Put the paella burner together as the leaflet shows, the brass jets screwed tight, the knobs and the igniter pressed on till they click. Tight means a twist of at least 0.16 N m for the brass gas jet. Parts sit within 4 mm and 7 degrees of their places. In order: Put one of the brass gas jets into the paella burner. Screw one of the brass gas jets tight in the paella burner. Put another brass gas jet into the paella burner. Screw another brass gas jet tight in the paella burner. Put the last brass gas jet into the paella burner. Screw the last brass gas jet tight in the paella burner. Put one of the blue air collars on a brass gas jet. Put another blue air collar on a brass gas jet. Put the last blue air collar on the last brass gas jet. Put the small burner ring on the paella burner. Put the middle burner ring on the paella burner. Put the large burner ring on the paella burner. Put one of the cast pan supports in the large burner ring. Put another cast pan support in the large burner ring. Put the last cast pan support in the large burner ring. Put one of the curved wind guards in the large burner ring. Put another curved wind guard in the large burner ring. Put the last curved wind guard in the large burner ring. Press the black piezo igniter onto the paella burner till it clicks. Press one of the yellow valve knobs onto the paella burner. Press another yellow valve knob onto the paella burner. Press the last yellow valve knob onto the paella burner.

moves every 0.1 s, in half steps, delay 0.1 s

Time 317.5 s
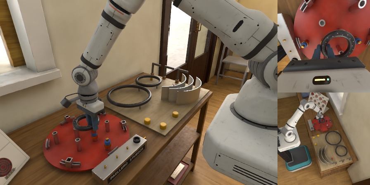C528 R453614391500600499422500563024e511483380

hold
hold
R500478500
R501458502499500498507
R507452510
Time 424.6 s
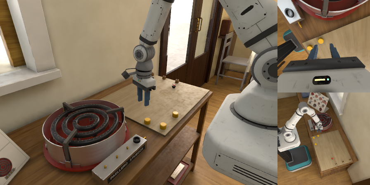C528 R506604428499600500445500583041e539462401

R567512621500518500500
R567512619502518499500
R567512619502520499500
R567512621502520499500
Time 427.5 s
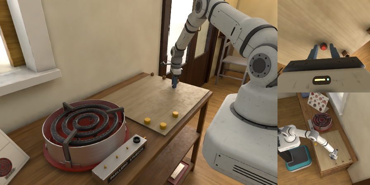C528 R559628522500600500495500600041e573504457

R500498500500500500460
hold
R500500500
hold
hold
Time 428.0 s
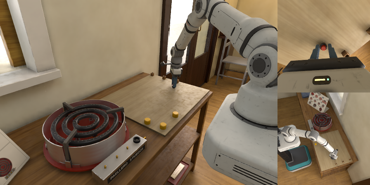C528 R559628522500600500495500600026e573504457

hold
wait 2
R499480498
R497464493500502500500
R490462476500504500500
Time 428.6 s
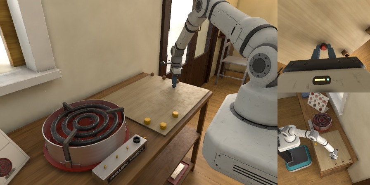C528 R559625522500600500496500600025e573503456

R481476456499506498500
R466484425499510498500
R454486400500516500500
R445488382500518500500
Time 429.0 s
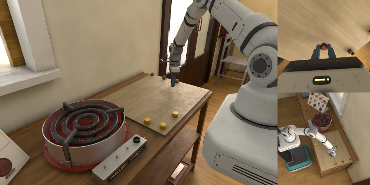C528 R554620510500600500502500600025e571494452

R442488377500518500500
R442488372498518501500
R442488372498518501500
R442488372498520501500
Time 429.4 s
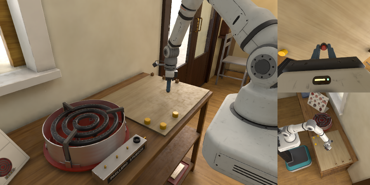C528 R542618485500600501515499599025e562481441

R441488373498520501500
R441488373498518501500
R442488375498518501500
R442490375500520500500
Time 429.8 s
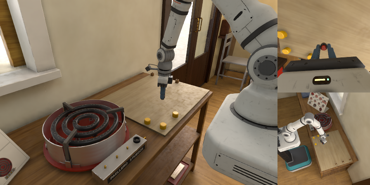C528 R530616458500600501528499596025e552473429

R442490375500520500500
R441488373498518501500
R441488373498518501500
R441488373498518501500
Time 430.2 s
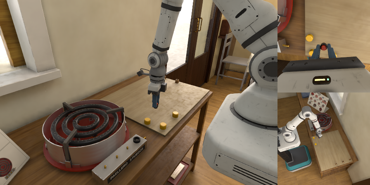C528 R518613432500600501541499591025e542467414

R441488373498520501500
R441490373498520501500
R440490376498518501500
R442490381498518501500
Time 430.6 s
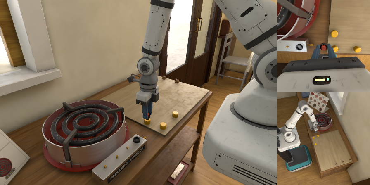C528 R507611406500600501554499584025e533464396

R448490392498516501500
R460498417498512501500
R471510445498508501500
R482526473
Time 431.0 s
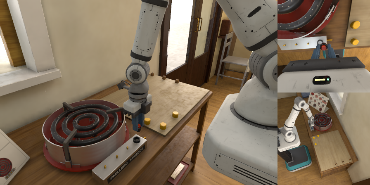C528 R497610385500600500562500579025e528464380

R492534488500502500500
R496524497
hold
R501500502
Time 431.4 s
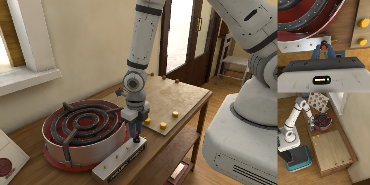C528 R496616383500600500563500578025e523468378

hold
R500500500
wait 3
R502502499
R504504498
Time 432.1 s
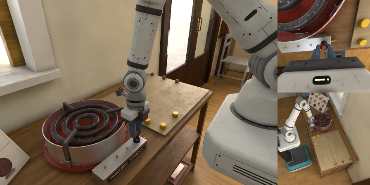C528 R496616383500600500563500578025e523468378

R504508498
R504508498500498500500
R502510499
R500510500
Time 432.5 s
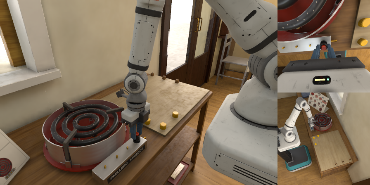C528 R497617383500600500563500578025e522469378

R500510500
R500510500
R500510500
R500510500
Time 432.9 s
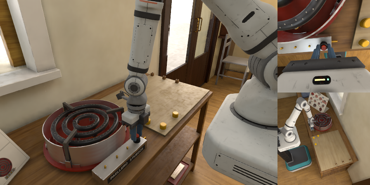C528 R497619383500600500562500578025e520471378

R500508500
R500500500
hold
hold
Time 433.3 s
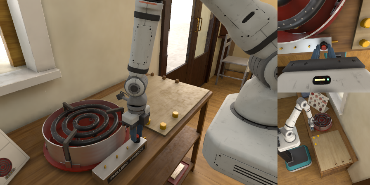C528 R497620383500600500562500578025e520471378

hold
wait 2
R500500500500500500515
hold
hold
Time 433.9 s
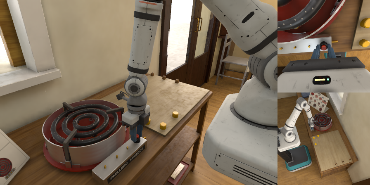C528 R497620383499600500562500578025e520471378

hold
hold
hold
R500480500
R500460500500500500504
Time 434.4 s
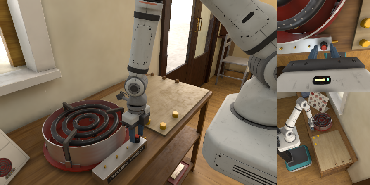C528 R497620383500600500562500578040e520471378

R503454505
R506462517
R511480537
R519496557500498500500
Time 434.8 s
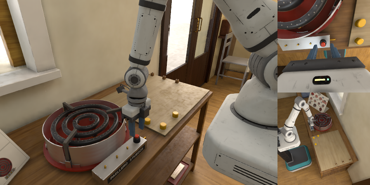C528 R497612384499600500562500578044e526465378

R528508584500496500500
R534514606499494498500
R539514617499494498500
R537514613
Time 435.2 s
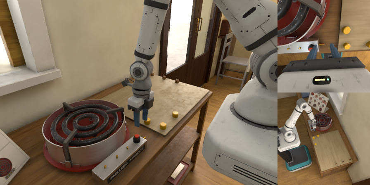C528 R502612400500600500560500580044e529465390

R532514593502496499500
R524516573
R515520544
R507526523500498500500
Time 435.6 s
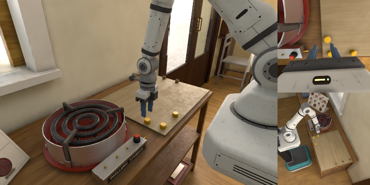C528 R509615420500600499558500581044e533469404

R502518508
hold
hold
hold
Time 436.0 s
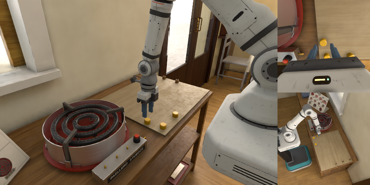C528 R509619423500600499557500582044e532472408

hold
R499514498
R498530496503500501500
R498540496
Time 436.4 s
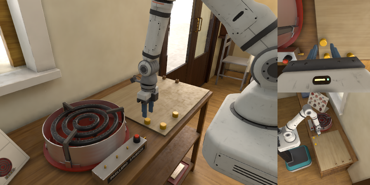C528 R509620423500600499557500582044e531472408

R499540498
R501536497
R502528499
R500516500
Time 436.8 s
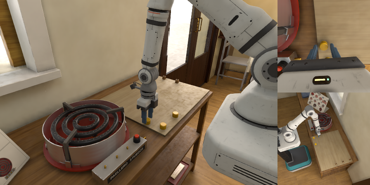C528 R509628423500600501557500582044e527479410

R500506500
hold
hold
R500498500500500500460
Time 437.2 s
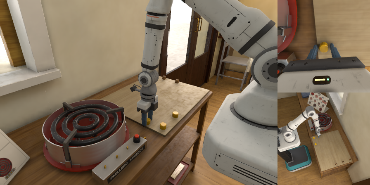C528 R509630423500600501557500582044e525481411

R500498500500500500460
R500500500500500500460
hold
hold
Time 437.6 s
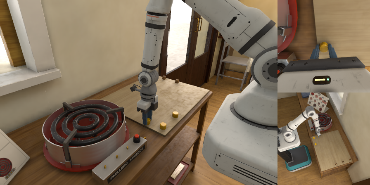C528 R509630423500600501557500582029e526481411

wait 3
R500478500
R500456496
R495434485
R489428472500502500500
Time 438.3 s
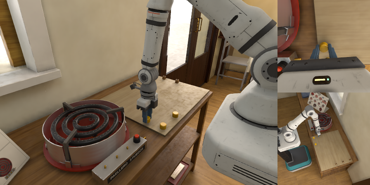C528 R509626423500600501557500582029e528477409

R479438452
R474456433500502500500
R461476410500504500500
R454488391
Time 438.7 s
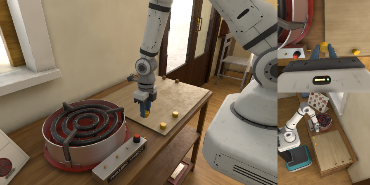C528 R505613413500600501558499581029e531467398

R449496380498504501500
R448498379498504501500
R451498386498504501500
R457498398500504500500
